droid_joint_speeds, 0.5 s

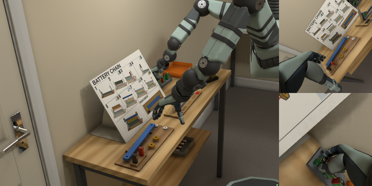R joints 108 10 29 83 38 14 4, 612 -191 845, 1 -2 -100, 94 -34 2, 14, tips 13 25 104, 20 51 105, 5 52 105, -9 34 55. L joints 162 31 -43 117 -27 -14 -61, 411 419 995, 0 0 -100, -94 34 0, 81, tips 13 10 103, 18 -89 104, 3 -89 105, -11 -90 102. Torso joints 745. Base. Camera 204 1479 1623, 26 -86 -43, -97 -25 -7

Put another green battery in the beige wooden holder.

[0.23, -0.03, 0.10, 0.39, 0.20, 0.07, 0.23, 1.00, 0.006, 0.038, -0.022, -0.003, -0.021, -0.008, -0.001, -0.022, -0.011, 0.000, 0.000, -0.007, 0.00, 0.00, 0.00, 0.00, 0.00, 0.00, 0.00, 0.00, 0.000, 0.000, 0.000, 0.000, 0.000, 0.000, 0.000, 0.000, 0.000, 0.000, 0.000, 0.000, 0.000, 0.000, 0.000, 0.000]
